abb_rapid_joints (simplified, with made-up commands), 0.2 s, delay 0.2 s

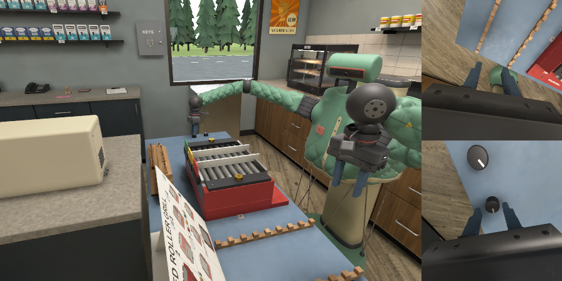R joints 112 72 -116 102 -87 80 28, 740 -547 37, 7 0 -100, -1 100 0, 44. L joints 114 81 -87 113 105 -113 -130, 582 534 282, 0 0 -100, 24 -97 0, 42. Torso joints 487. Base. Camera 1038 898 613, -26 -88 -40, -96 28 0
T_ROB_R: MoveAbsJ [112.1,71.9,-115.7,101.5,-86.6,80.3,27.7], v10, fine, tool0;
T_ROB_R: g_MoveTo 43.8;
T_ROB_L: MoveAbsJ [114.0,80.7,-86.5,113.0,104.9,-112.9,-130.5], v10, fine, tool0;
T_ROB_L: g_MoveTo 41.8;
Set_torso [486.8];
Set_base [0.0,0.0,0.0];

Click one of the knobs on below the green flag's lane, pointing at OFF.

T_ROB_R: MoveAbsJ [111.2,71.8,-115.8,101.5,-86.9,79.4,27.9], v30, fine, tool0;
Set_base [0.0,0.1,0.0];
